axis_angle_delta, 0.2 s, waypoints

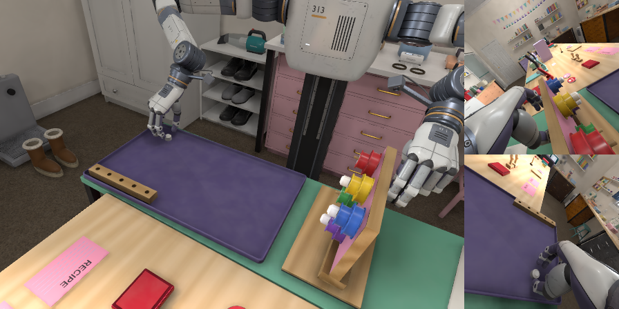R 467 -353 35, 0 0 -100, 95 -31 0, 30, tips 15 25 124, 23 70 125, 6 70 125, -10 40 66, -21 39 59. L 588 239 163, 28 -16 -95, -96 4 -29, 46, tips 15 -16 124, 24 -77 125, 7 -77 125, -10 -40 66, -21 -39 59. Base. Camera 1086 122 535, -73 -31 -60, -43 90 6

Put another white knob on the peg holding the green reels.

right position: 0.0 0.0 -1.2; gripper: 2.4; thumb: 0.1 0.5 -0.1; index: 0.0 -0.3 0.0; middle: 0.0 -0.3 0.0; ring: 0.0 0.0 -0.1; little: 0.0 0.1 -0.2
left position: 0.0 0.0 0.0; gripper: 4.6; thumb: 0.0 0.1 0.0; index: 0.0 0.0 0.0; middle: 0.0 0.0 0.0; ring: 0.0 0.0 0.0; little: 0.0 0.0 -0.1
